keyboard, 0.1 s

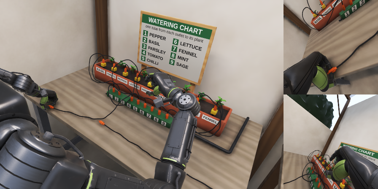R 58 411 678, -47 65 60, -18 -74 65, 22, tips 15 21 125, 15 73 125, 7 44 75, -10 40 66, -22 39 60. L -436 667 816, -1 100 0, -42 -1 -91, 5, tips 17 -28 107, 19 -52 107, 6 -44 65, -10 -41 58, -22 -41 53. Base. Camera 664, 4 56 83, 100 -8 0

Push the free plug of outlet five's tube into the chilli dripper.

L> x5 middle 0 0 -1 ring -1 -1 -1
